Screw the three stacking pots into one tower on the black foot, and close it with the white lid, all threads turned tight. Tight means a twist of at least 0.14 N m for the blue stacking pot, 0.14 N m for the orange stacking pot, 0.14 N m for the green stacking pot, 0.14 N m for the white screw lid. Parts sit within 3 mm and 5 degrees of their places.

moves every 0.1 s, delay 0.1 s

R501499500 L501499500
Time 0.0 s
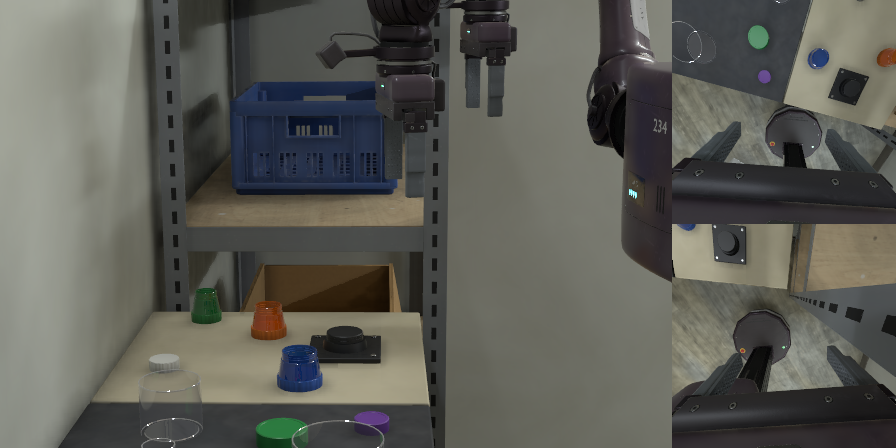C512 R559548657500600500486500599110e620488705 L524559562500600500486500599110e596489533

B501502497
B504508488
B507515475
B511523463
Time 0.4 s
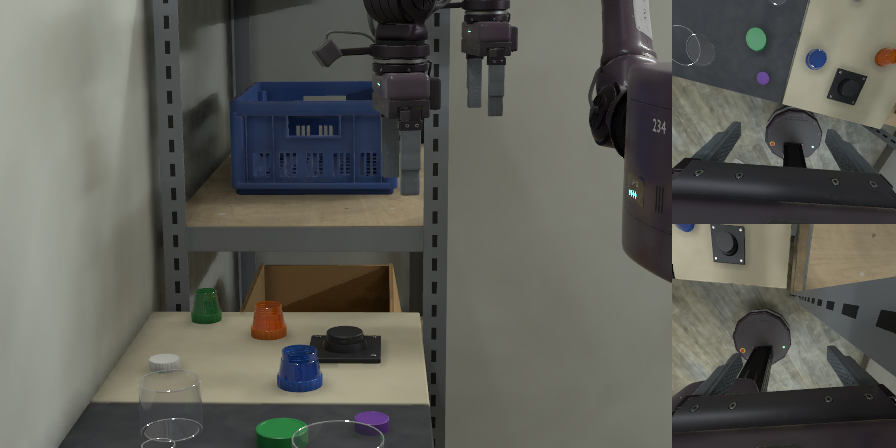C512 R560548657500600499489501599110e622488702 L521558564500600500489500599110e591489532

L501501496 B515529453
R501500497 B518535444
B521539436
B523542430
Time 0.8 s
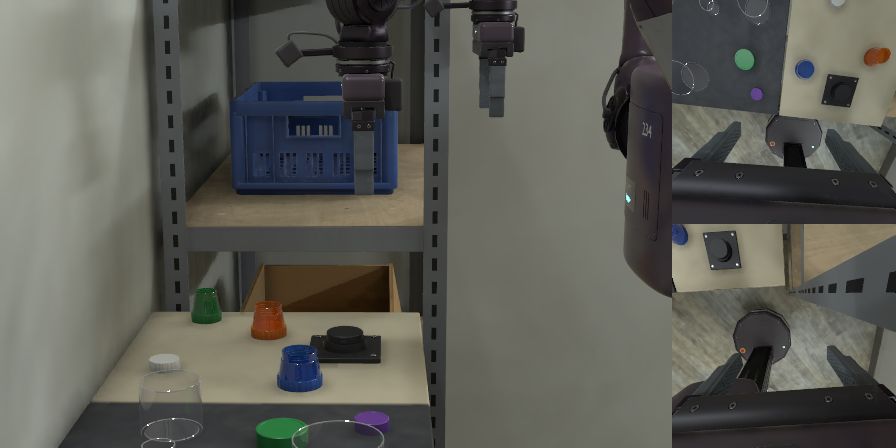C512 R563548654500600500506500600110e631488689 L509559568500600500506500600110e572489525

B524544426
B524545425
B525545425
B524544428
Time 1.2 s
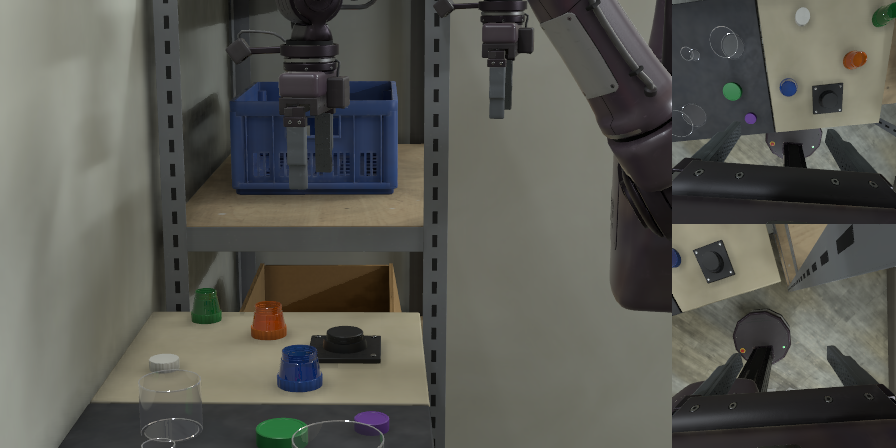C512 R566548650500600500529500596110e640488668 L493559579500600500529500596110e546489523

B522541433
B519537439
B517532446
B513526457
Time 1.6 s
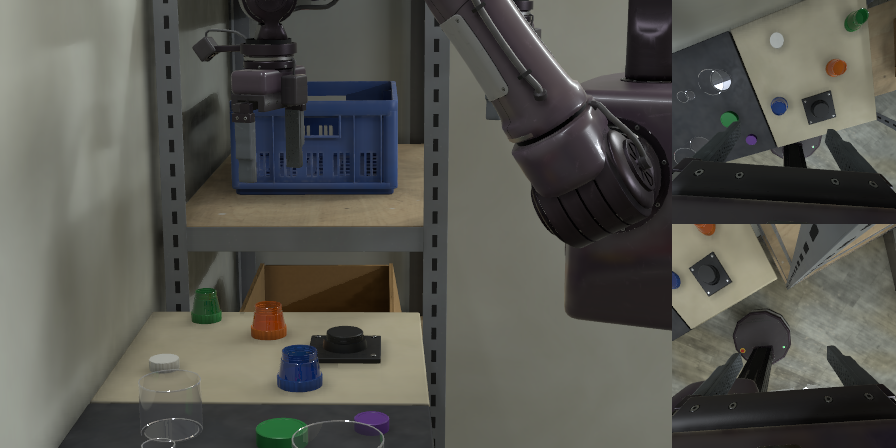C512 R567548646500600500547500588110e644488650 L482559591500600500547500588110e523489525

B510520468
B506513479
B503505491
hold
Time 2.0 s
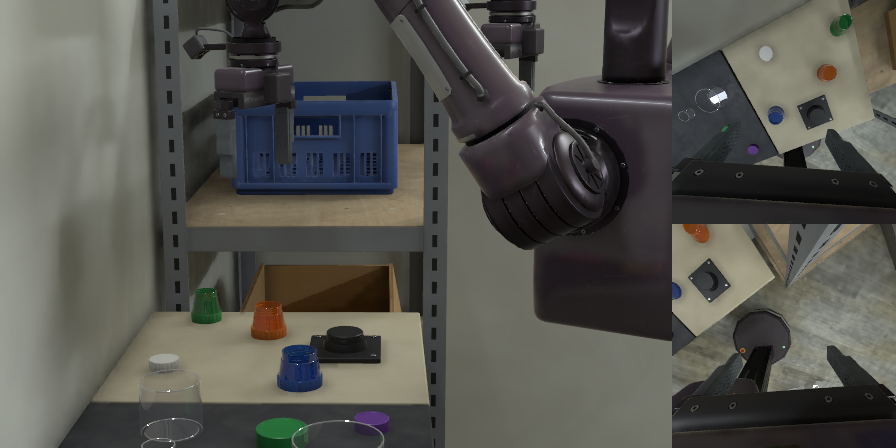C512 R567548645500600500553500585110e645488643 L479559595500600500553500585110e515489527

hold
hold
hold
hold
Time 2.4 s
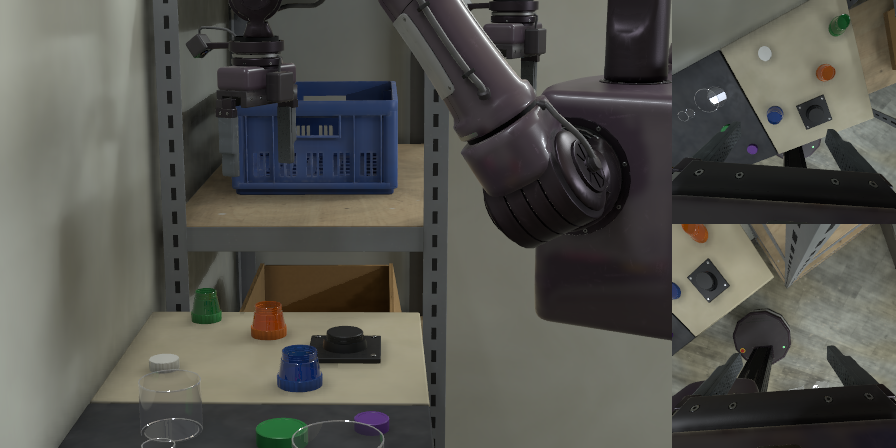C512 R568548645500600500553500585110e645488643 L480559596500600500553500585110e515489527

L503507495500500500470
L507517492500501500500
L511531486500502500500
L515543481500502500500
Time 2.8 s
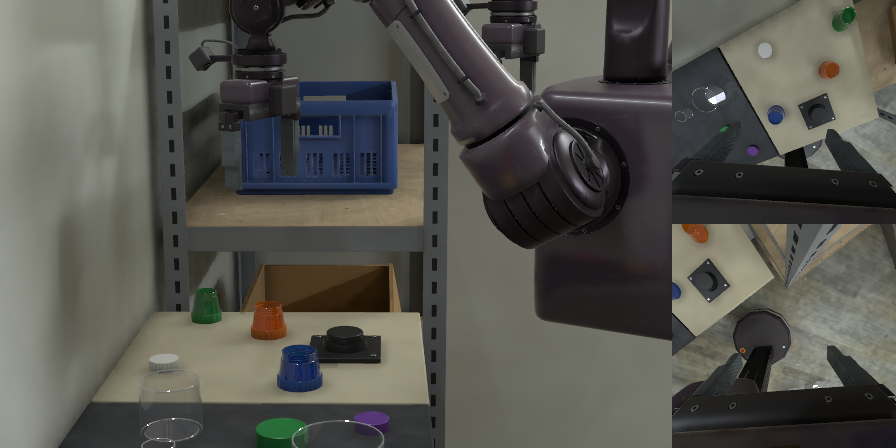C512 R568548645500600500553500585110e645488643 L482567593500600499554501584102e511492522

L516550479501503500500e480518474
L516553480501503500500e482519478
L516554482501502500500e476527484
L513554484500502500500e474530490
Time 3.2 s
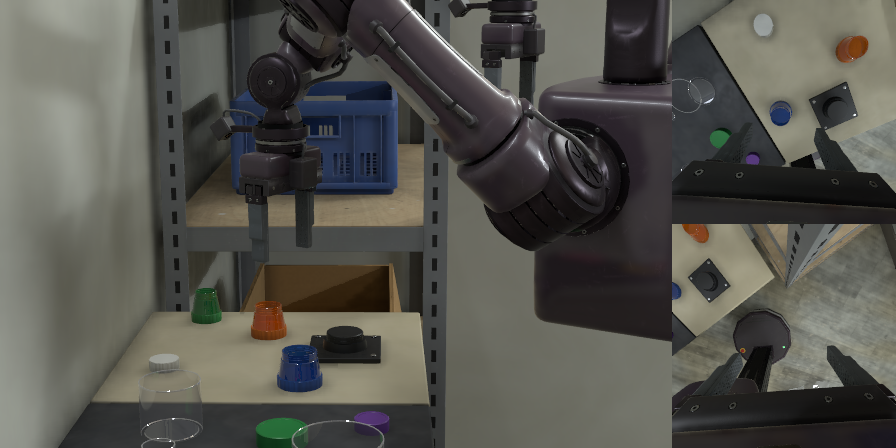C512 R567548645500600500553500585110e645488643 L489590584500600500557500582080e501502511

L510551489500503500500e477530496
L507544493500503500500e480529500
L504530496e487520502
L502517498500501500500e494508503
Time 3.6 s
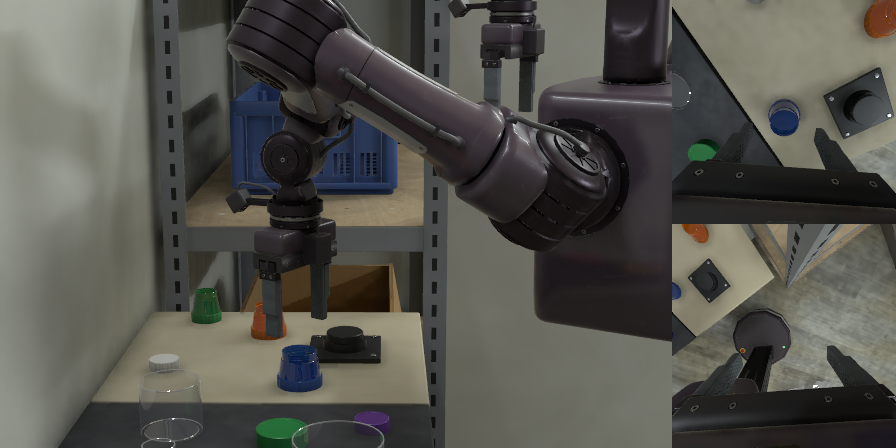C512 R567548645500600500553500585110e645488643 L492610581500600500560500580080e493513511

L501508499
hold
hold
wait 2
L501499499
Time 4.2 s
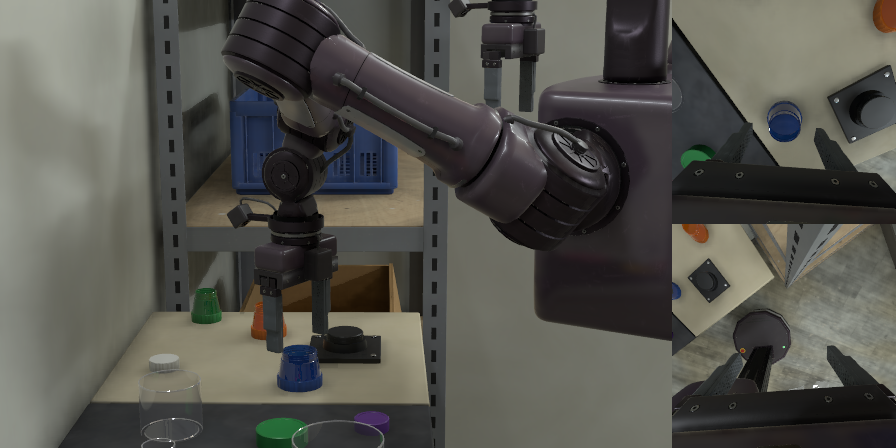C512 R567548645500600500553500585110e645488643 L492612581500600500561500580080e492514511

hold
L501498499
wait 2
L501500499
L501501499
L501505500
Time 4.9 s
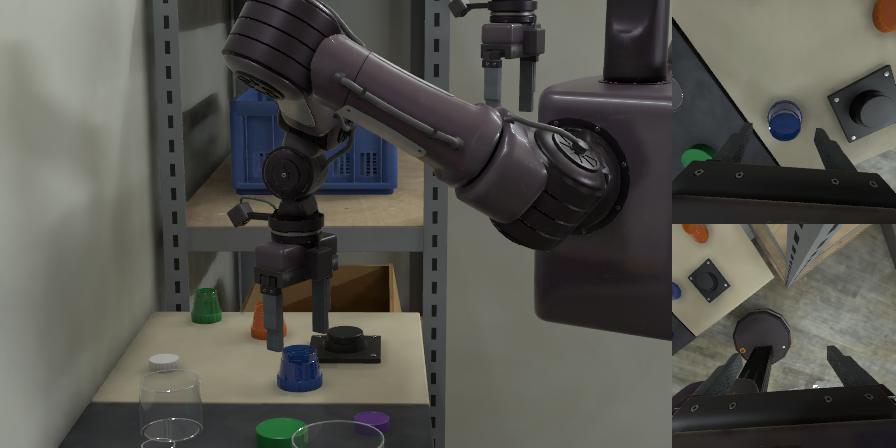C512 R567548645500600500553500585110e645488643 L492611580500600500561500580080e492514511

L501511500e493512502
L501518499e490519502
L501522500e490519504
L500521500e491518504
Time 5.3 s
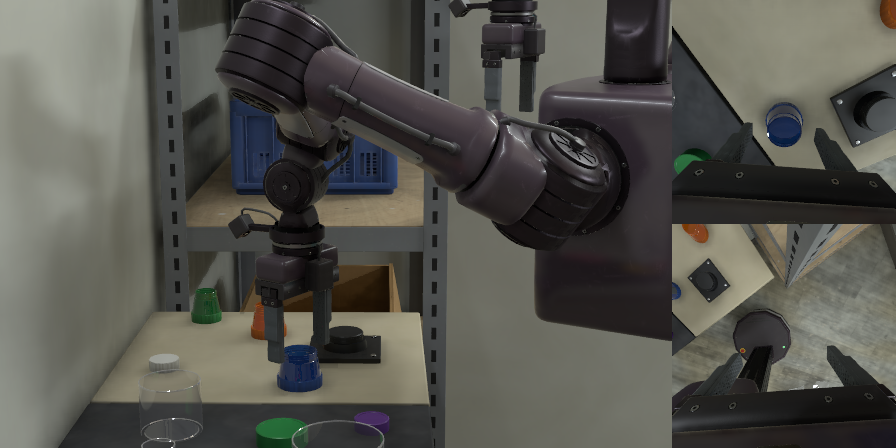C512 R567548645500600500553500585110e645488643 L492618581500600500561500580080e489520512

L501518499e492518502
L501512499
L501507499
hold
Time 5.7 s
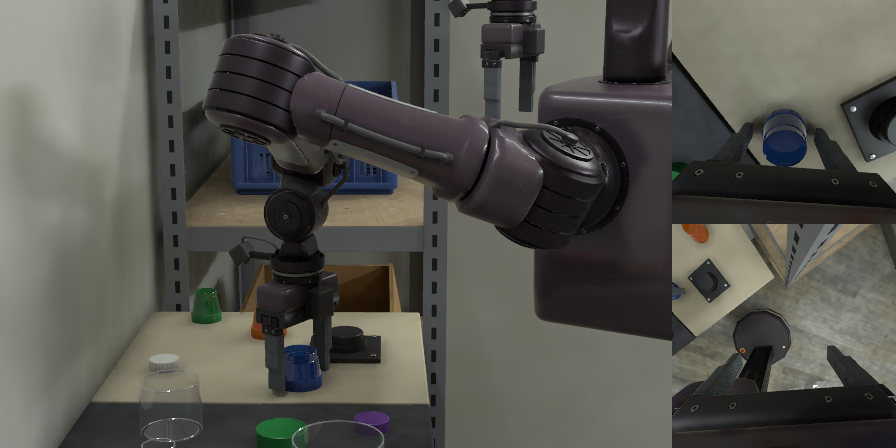C512 R567548645500600500553500585110e645488643 L492625581500600500560500580080e487526513

hold
L500499500501500500467
hold
hold
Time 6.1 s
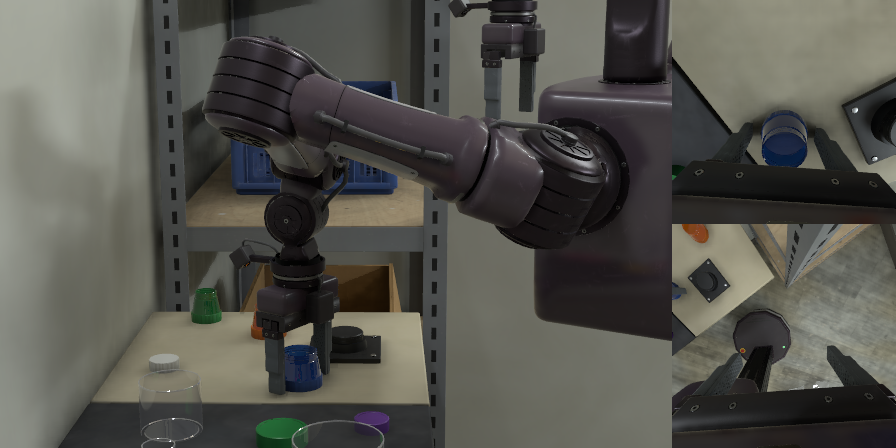C512 R567548645500600500553500585110e645488643 L492625581500600500561500580080e487526513

hold
hold
hold
hold
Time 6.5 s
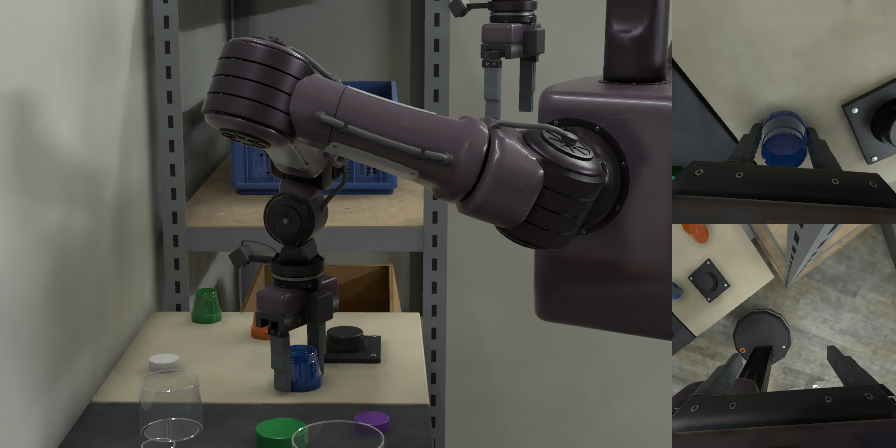C512 R567548645500600500553500585110e645488643 L492625581500600501561499580056e487526513

hold
L503494503
L506487509
L512482522
L517481535
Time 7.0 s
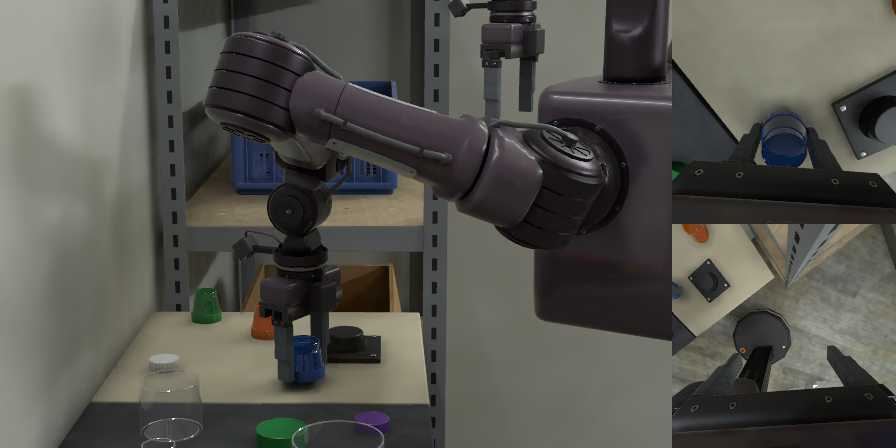C512 R567548645500600500553500585110e645488643 L494621586500600501560499580056e487524517

L520483542e506490543
L522486544e509491545
L521490542
L518495535
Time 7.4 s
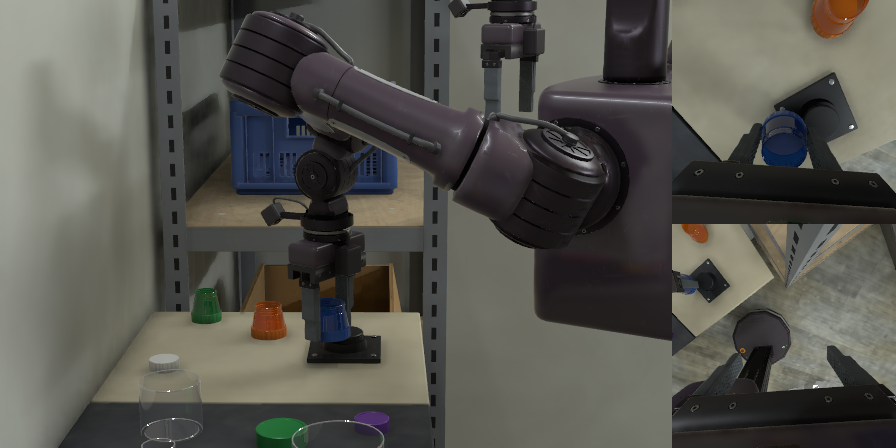C512 R567548646500600500553500585110e645488643 L504615605500600500561500580056e491520536

L512500523
L506503512
L502503504
hold
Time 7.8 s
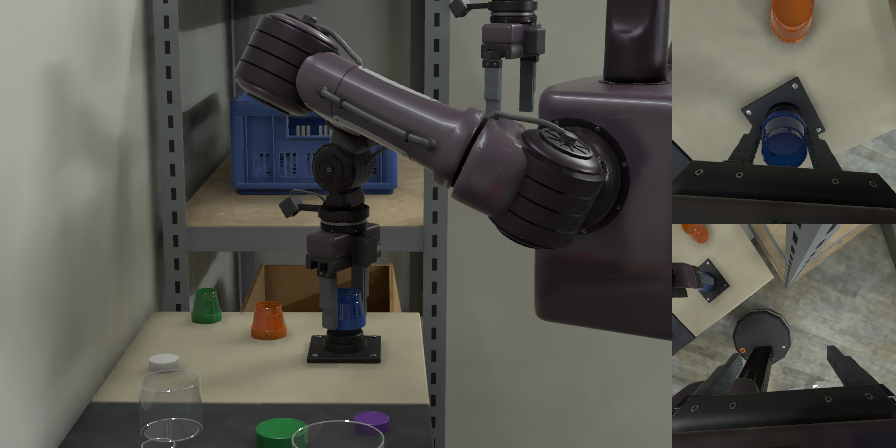C512 R567548645500600500553500585110e645488643 L507615612500600500560500580056e492522543

hold
hold
L500502499
L500505499
L500506499
